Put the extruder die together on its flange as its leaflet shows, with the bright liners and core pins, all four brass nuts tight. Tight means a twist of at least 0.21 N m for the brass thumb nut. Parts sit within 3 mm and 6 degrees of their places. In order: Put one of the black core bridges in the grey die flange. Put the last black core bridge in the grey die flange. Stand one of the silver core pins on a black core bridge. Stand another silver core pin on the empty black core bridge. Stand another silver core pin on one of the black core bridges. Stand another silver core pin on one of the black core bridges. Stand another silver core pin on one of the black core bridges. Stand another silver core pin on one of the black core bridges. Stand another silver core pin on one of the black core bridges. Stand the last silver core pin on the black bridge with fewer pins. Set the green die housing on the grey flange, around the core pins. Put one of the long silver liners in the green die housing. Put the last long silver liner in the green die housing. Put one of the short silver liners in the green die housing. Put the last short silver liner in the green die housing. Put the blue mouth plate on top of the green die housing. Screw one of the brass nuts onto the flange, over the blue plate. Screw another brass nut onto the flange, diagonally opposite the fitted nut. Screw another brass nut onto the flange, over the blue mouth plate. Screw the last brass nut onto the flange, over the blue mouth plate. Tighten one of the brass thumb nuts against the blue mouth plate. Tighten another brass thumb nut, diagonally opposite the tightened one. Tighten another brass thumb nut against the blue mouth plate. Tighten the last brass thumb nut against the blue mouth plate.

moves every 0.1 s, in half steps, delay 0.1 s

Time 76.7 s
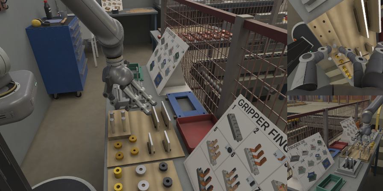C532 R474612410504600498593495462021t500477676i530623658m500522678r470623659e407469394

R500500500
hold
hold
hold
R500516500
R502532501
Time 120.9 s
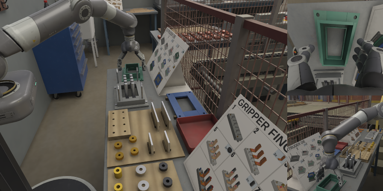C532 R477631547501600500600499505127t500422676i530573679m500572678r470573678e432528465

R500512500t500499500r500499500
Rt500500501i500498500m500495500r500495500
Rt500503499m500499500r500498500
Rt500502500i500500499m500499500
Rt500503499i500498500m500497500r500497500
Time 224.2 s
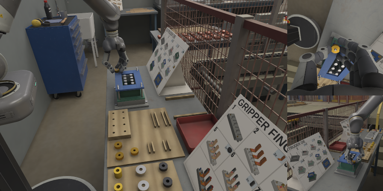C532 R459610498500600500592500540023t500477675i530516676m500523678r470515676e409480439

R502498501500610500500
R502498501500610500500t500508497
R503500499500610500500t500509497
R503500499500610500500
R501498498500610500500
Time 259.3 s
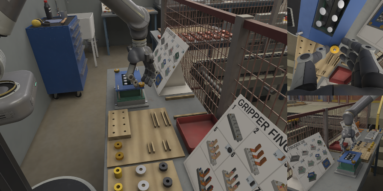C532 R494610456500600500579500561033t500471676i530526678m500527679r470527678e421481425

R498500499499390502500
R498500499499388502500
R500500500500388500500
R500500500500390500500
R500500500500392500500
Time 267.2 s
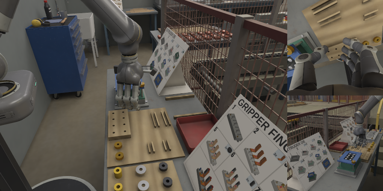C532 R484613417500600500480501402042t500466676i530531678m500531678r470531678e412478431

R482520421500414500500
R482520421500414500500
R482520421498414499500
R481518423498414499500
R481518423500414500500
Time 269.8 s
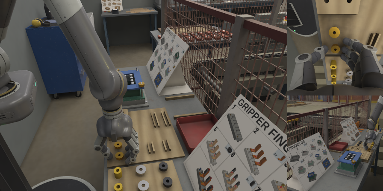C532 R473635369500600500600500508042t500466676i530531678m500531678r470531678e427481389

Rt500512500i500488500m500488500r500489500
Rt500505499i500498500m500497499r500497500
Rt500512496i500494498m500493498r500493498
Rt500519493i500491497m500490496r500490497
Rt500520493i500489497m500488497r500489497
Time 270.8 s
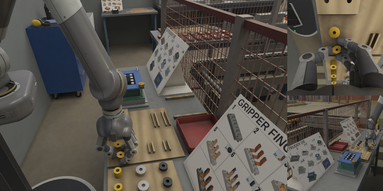C532 R473635369500600500600500508024t500481673i530513674m500528679r470512675e426481389

R500496500t500509497i500501501m500484496r500501500
R499476502t500508498i500502501m500485496r500502501
R499454506500496500500t500507498m500484496
R496452523500476500500i500501501m500483495
R495464543500450500500t500506498i500501501m500486496r500501501
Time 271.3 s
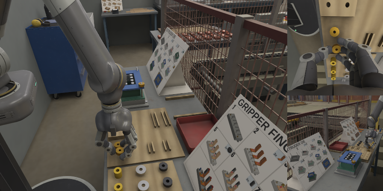C532 R473629371500600500599500512024t500479675i530514675m500527679r470513676e423478390

R496472562500428500500i500501501r500502501
R496472573500416500500t500505499i500501501m500487497
R493474578500412500500t500504499i500502500r500502500
R492474580499410502500t500504499m500488497
R492474580499410502500t500504499i500502500r500502500
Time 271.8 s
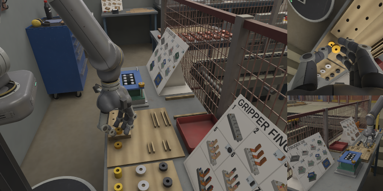C532 R471621389500600500565500576025t500478676i530516677m500526679r470516677e413472393

R493474578502412501500t500504499
R491476578502412501500
R493474578500412500500m500488496
R492474580500410500500
R492474580502410501500
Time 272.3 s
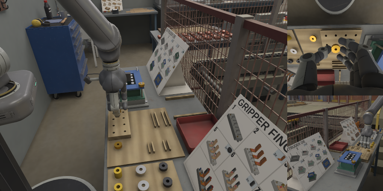C532 R469614411500600499485501599025t500477676i530518677m500525679r470517677e407469396

R493474578502412501500
R493474578500412500500
R493474578500410500500
R493474578502410501500t500507498
R493476578501412503500
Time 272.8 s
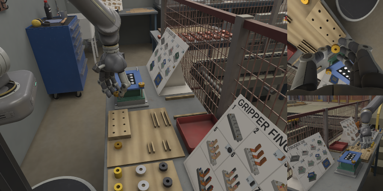C532 R467607433500600499415501552025t500476676i530518677m500525679r470517677e405468399

R493476578500412500500
R493478574500412500500
R493484567502418501500
R496502548502444501500
R498516529500472500500
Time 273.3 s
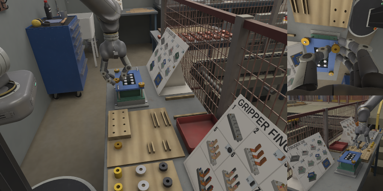C532 R465601453500600500403500475025t500476676i530518677m500525679r470517677e408469401

R499514513
hold
hold
hold
hold
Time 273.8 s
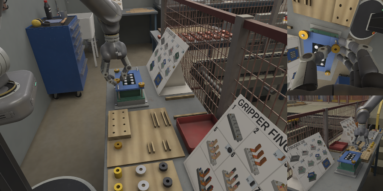C532 R465604455500600500405500468025t500476676i530518677m500525679r470517677e412471402

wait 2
R501500494498500504500
R504500489497500505500
R507502488
R504502489499500502500
R501502494
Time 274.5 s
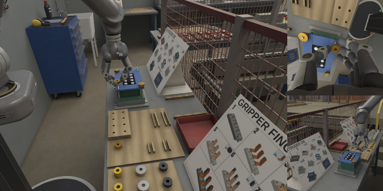C532 R466604453498600498405497468025t500476676i530518677m500525679r470517677e413472401

R502502496
R501504498
R501506498
R501506498
R500506500
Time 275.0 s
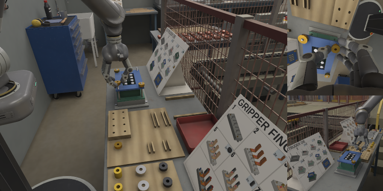C532 R466605452497600498405497468025t500476676i530518677m500525679r470517677e414472401

hold
R500502500
hold
hold
R498504499502500496500
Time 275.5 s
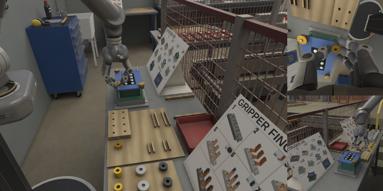C532 R466606452497600498405497468025t500476676i530518677m500525679r470517677e414473401

R498510499506500494500
R498512499
R500510500501502498500
R502508501500518500500
R500504500500542500500
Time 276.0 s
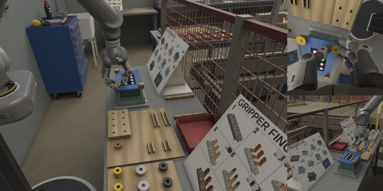C532 R466608452500600500405500469025t500476676i530518677m500525679r470517677e414472401

R501502498500570500500
R501502498500594500500
R500500500500606500500t500506498m500490497
R500500500500608500500
R498502499500608500500
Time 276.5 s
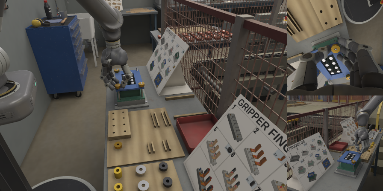C532 R466609452500600500408500538025t500476676i530518677m500525679r470517677e412471405

R498500499500608500500
R496500498500606500500
R496500498500606500500
R496500498500608500500t500507497m500490497r500499500
R496500500500608500500i500499500
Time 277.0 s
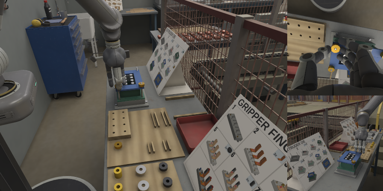C532 R466609451500600500485500599024t500476676i530518677m500524678r470517677e408470411

R496500503500606500500
R499500502500606500500t500507498
R499500502500606500500t500508498
R499500502500606500500
R499500502500608500500
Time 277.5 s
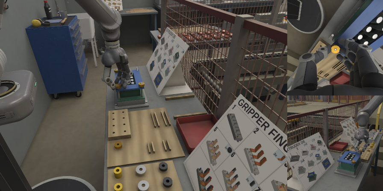C532 R466609451500600500577500564023t500477676i530517677m500523678r470516677e405470416

R499500502500608500500
R501500503500608500500t500506498
R501500503500606500500m500491498
R501500503500606500500i500501500
R501500503501608498500r500501500
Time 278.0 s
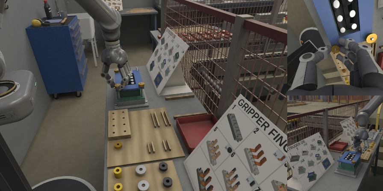C532 R465609452500600499594500467023t500477676i530517677m500523678r470516677e403470421

R499500502501608498500t500505498
R500500500500606500500
R502502501500606500500
R502502501500608500500
R500500500500608500500t500506498i500499500m500490497r500499500
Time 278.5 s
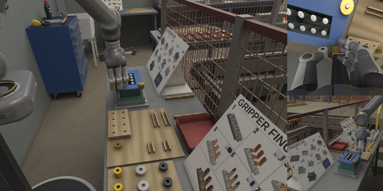C532 R466609452500600500520500402023t500477676i530518677m500524679r470517677e400471427

R500500500500608500500
R502502501500610500500
R502502501500612500500
R500500500500612500500
R500500500500604500500
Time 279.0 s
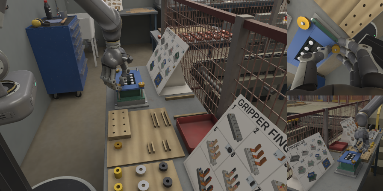C532 R466609452500600500425500434023t500477676i530517677m500524679r470516677e397472434

R500502500500592500500
R502500501500576500500e481512538
R501500503501542498500
hold
R500500500500500500500
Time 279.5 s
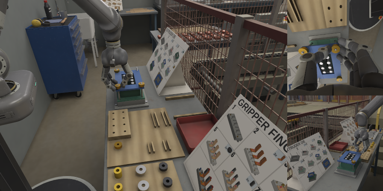C532 R466610452500600500400500504023t500477676i530517677m500524679r470516677e393475442

hold
hold
R499500502500492500500t500503499m500494498
R497500501500480500500t500501500m500498500e497500501
R497500501500454500500t500499500i500501500m500501500r500501500
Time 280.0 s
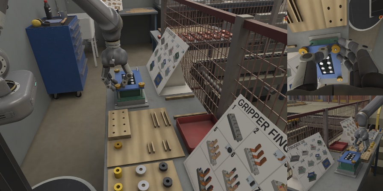C532 R466609452500600500400500502023t500477676i530517677m500524679r470516677e393475442

R497500501500426500500t500498500i500503500m500503500r500503500
R499500497500406500500t500497500i500504500m500504500r500504500
R499500497500394500500t500496499i500506500m500504499r500507500
R500498500500390500500i500506501m500502500r500507501
R500498500500390500500t500498500i500505501m500500499r500506501
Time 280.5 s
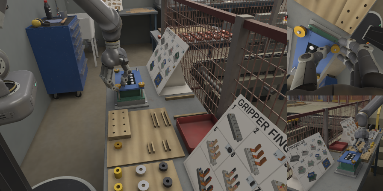C532 R466610452500600500423500436031t500473676i530521677m500527679r470520677e395473436

R501500498500390500500i500504501m500499500
R501500498500388500500
R500500500500390500500
R500500500500392500500
R500500500500394500500r500501501
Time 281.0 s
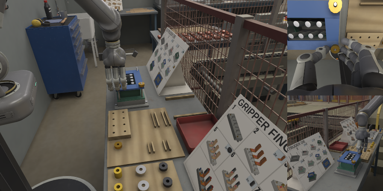C532 R466609452500600500519500402033t500471676i530526678m500527678r470526678e399471429

R501500498500396500500
R500500500500394500500
R500500500500394500500
R500498500499394502500
R500498500499394502500
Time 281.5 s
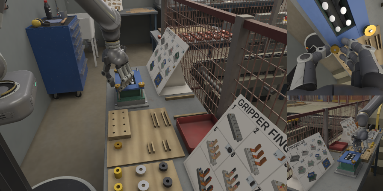C532 R466610452501600500594499465033t500471676i530526678m500527678r470527678e402470423

R502500501502394501500
R500500500502396501500
R500500500500396500500
R500500500500394500500
R500500500500394500500
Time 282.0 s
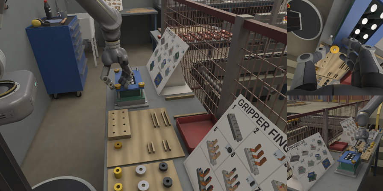C532 R466609452500600500579500561033t500471676i530526678m500527678r470527678e405470418

R500500500500394500500
R498500499500394500500
R498500499500394500500
R500500500500394500500
R500500500500394500500
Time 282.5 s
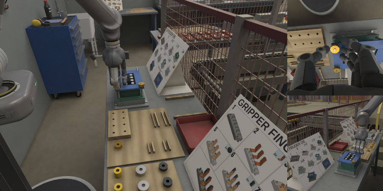C532 R466609452500600500489500599033t500471676i530526678m500527678r470527678e408470413

R500500500500396500500
R500500500500396500500
R500500500500394500500
R501500498500394500500
R501500498500394500500
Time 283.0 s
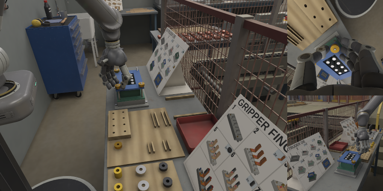C532 R466609452500600500410500543033t500471676i530526678m500527678r470527678e411471407

R500500500500394500500
R500500500500418500500
R500500500500462500500
hold
hold
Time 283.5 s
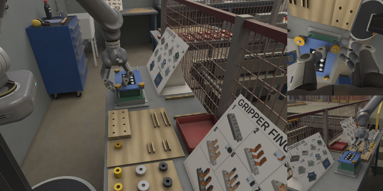C532 R466609452500600500406500467033t500471676i530526678m500527678r470527678e414472402

hold
R500500500500508500500t500505500i500496501m500494500r500494500
R500500500500520500500
R500500500500546500500t500505500i500495500m500494500r500494500
R500500500500572500500t500501499i500499499m500499499r500499499
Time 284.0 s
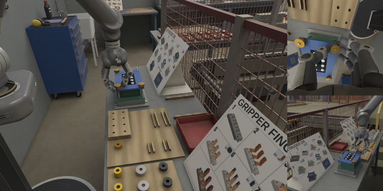C532 R466609452500600500402500479026t500474676i530523679m500524679r470522678e413472403

R500500500500590500500t500507497i500497498m500495498r500497498
R500500500500600500500t500514495i500494498m500492497r500494498
R500500500500606500500t500517494i500492498m500489497r500492498
R497498501500608500500t500516494m500489496
R496498503500606500500t500516494i500495498m500487496r500495498
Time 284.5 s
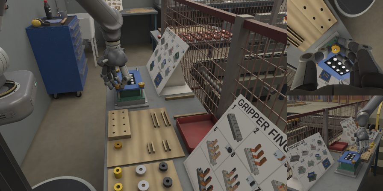C532 R466610452500600500423500564023t500478675i530516676m500524678r470515676e411471408

R498498504500604500500t500514495i500498499r500498499
R498498504500606500500t500511496i500500501m500489497r500500501
R498498504500606500500t500510497i500502501r500502501
R500498504500606500500t500509497m500490497
R500500504500606500500t500508497r500502500
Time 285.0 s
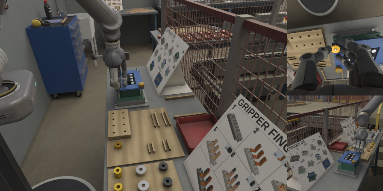C532 R466610451500600500514500599023t500477675i530515676m500524678r470513676e408470413

R500500504500606500500i500502501m500491498
R501498503500606500500t500508498
R503498504500604500500
R503500504500606500500
R501500503500606500500
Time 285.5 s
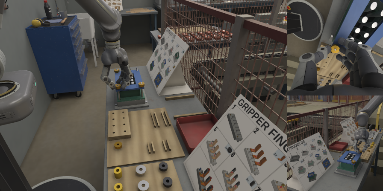C532 R466610452500600500592500540024t500476676i530516677m500523679r470515676e405470418

R501500503500606500500t500508497m500493498r500501501
R502500501500606500500i500501500
R502500501498606499500t500507498r500501501
R502500501498606499500t500506498m500493498r500501500
R502500501500606500500
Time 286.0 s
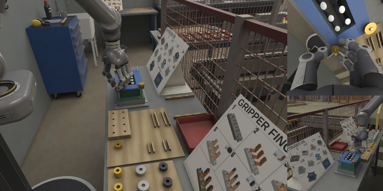C532 R465610452499600500582500443024t500476676i530517677m500523679r470516677e402470423

R503500499501606498500
R503500499500606500500
R502500501500608500500t500507498
R501500498500610500500t500508498i500499500m500492498r500499500
R501500498500610500500e482506533
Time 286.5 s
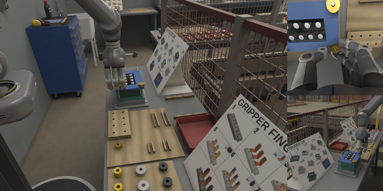C532 R466610452500600500493500400024t500476676i530517677m500524679r470517677e399471429

R501500498500610500500
R500500500498610499500
R498502499500612500500t500505498i500501500m500493498r500501500
R498502499500614500500
R498500499499614502500t500504499m500494498
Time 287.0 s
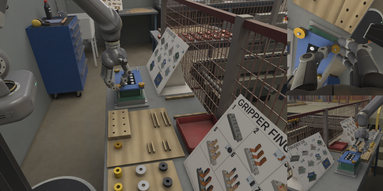C532 R466610452500600501409500458024t500476676i530517677m500523679r470516677e394473438

R500500500500580500500t500505498m500493498
R500500500500532500500t500507498
R498500499r500499500
Rm500492498
Rm500493498
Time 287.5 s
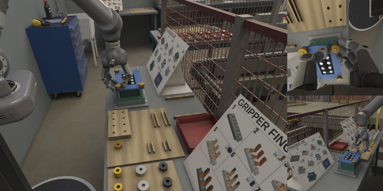C532 R466610452500600500400500504024t500476676i530517677m500523679r470516677e392475444

R498500499500494500500t500503499m500497499
R500500500500486500500t500499500m500501500r500501500
R498500499500464500500t500498500i500502500m500502500r500503500e500500500
R498500499500436500500t500497500i500504500m500503500r500504500
R500500500500410500500t500496500i500505500m500504500r500505500e517488466
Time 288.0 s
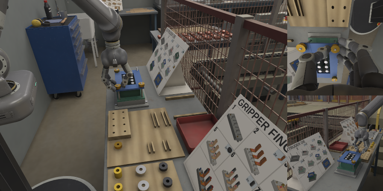C532 R466610452500600500401500483027t500474676i530518677m500525679r470518677e392475443

R501500498500394500500t500496500i500506501r500507501
R501500498500388500500i500505501r500506501
R499498502500388500500t500499500i500504501m500500499r500505501
R502498501500388500500m500499499
R503500499500388500500i500502500
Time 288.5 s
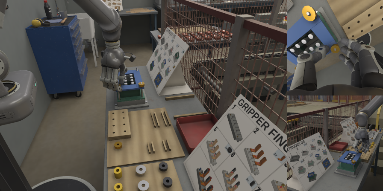C532 R466610452500600500463500407034t500470676i530525678m500528678r470525678e396472434

R501500498500390500500
R500500500500390500500r500501500
R500500500502390501500
R500500500502392501500
R500498500500394500500
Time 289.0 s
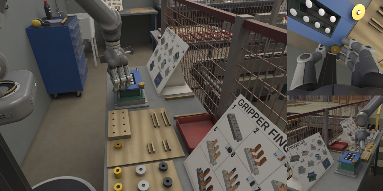C532 R466610452500600500563500423034t500470676i530527678m500527678r470527678e400471427

R500500500500396500500
R500500500500394500500
R500500500500394500500
R500500500500394500500
R500500500500394500500
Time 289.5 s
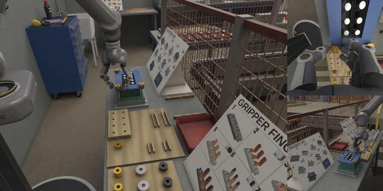C532 R466610452500600500599500513034t500470676i530527678m500527678r470527678e403470422

R500500500500396500500
R500500500500396500500
R500498500500394500500
R500498500499394502500
R498500499499394502500
